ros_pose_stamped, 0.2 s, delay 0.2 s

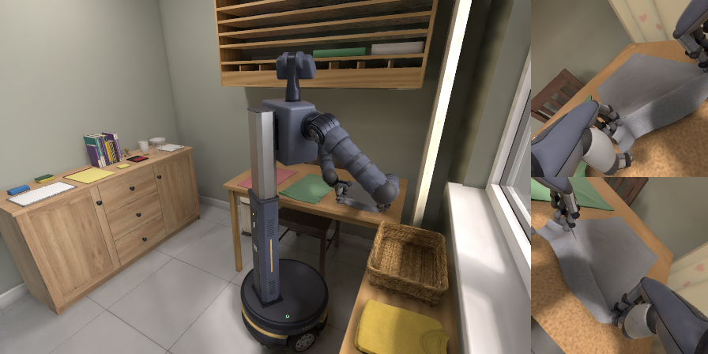R 469 -202 63, -5 -6 -100, 64 77 -8, 0, tips 14 42 123, 21 53 126, 5 47 124, -13 47 121, -27 49 109. L 354 -26 72, 13 6 -99, -89 -44 -14, 44, tips 15 -19 124, 20 -78 125, 4 -79 124, -13 -75 121, -28 -77 109. Base. Camera -574 -1112 788, 36 85 -39, 91 -40 -3
right_pose: {position: {x: 0.4694, y: -0.2018, z: 0.0632}, orientation: {x: -0.340, y: -0.940, z: 0.035, w: 0.014}}
right_gripper: {position: 0.0000}
right_thumb: {thumb_x: 0.0136, thumb_y: 0.0416, thumb_z: 0.1234}
right_index: {index_x: 0.0214, index_y: 0.0529, index_z: 0.1264}
right_middle: {middle_x: 0.0051, middle_y: 0.0465, middle_z: 0.1236}
right_ring: {ring_x: -0.0128, ring_y: 0.0475, ring_z: 0.1212}
right_little: {little_x: -0.0272, little_y: 0.0493, little_z: 0.1092}
left_pose: {position: {x: 0.3535, y: -0.0263, z: 0.0717}, orientation: {x: -0.847, y: 0.526, z: -0.038, w: 0.062}}
left_gripper: {position: 0.0443}
left_thumb: {thumb_x: 0.0150, thumb_y: -0.0191, thumb_z: 0.1244}
left_index: {index_x: 0.0204, index_y: -0.0783, index_z: 0.1245}
left_middle: {middle_x: 0.0043, middle_y: -0.0785, middle_z: 0.1245}
left_ring: {ring_x: -0.0127, ring_y: -0.0747, ring_z: 0.1214}
left_little: {little_x: -0.0277, little_y: -0.0770, little_z: 0.1090}
base: {forward: 0.0000, left: 0.0000, turn_left: 0.000}

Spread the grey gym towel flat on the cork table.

right_pose: {position: {x: 0.4696, y: -0.2019, z: 0.0626}, orientation: {x: -0.340, y: -0.940, z: 0.035, w: 0.014}}
right_thumb: {thumb_x: 0.0186, thumb_y: 0.0695, thumb_z: 0.1097}
right_index: {index_x: 0.0188, index_y: 0.0311, index_z: 0.1162}
right_middle: {middle_x: 0.0051, middle_y: 0.0411, middle_z: 0.1206}
right_ring: {ring_x: -0.0128, ring_y: 0.0477, ring_z: 0.1216}
right_little: {little_x: -0.0271, little_y: 0.0492, little_z: 0.1092}
left_pose: {position: {x: 0.3514, y: -0.0249, z: 0.0649}, orientation: {x: -0.842, y: 0.524, z: -0.067, w: 0.108}}
left_gripper: {position: 0.0397}
left_thumb: {thumb_x: 0.0150, thumb_y: -0.0192, thumb_z: 0.1244}
left_index: {index_x: 0.0206, index_y: -0.0751, index_z: 0.1255}
left_middle: {middle_x: 0.0043, middle_y: -0.0729, middle_z: 0.1254}
left_ring: {ring_x: -0.0125, ring_y: -0.0739, ring_z: 0.1217}
left_little: {little_x: -0.0274, little_y: -0.0763, little_z: 0.1093}
base: {forward: -0.0002, left: 0.0000, turn_left: 0.000}
